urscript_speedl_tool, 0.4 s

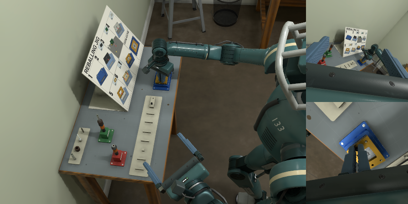R -65 1190 961, -1 100 -1, -81 -1 59, 6. L -40 794 390, -54 7 84, 79 -30 53, 110. Base. Camera 1240, -7 82 57, 100 9 0

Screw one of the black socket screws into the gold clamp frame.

speedl(in_tool([0.000, 0.000, 0.000, 0.01, 0.00, 0.35]), a=5) # right
rq_move(206) # right
speedl(in_tool([0.000, 0.000, 0.000, 0.00, 0.00, 0.00]), a=5) # left
rq_move(0) # left
set_base([0.000, 0.000, 0.000])
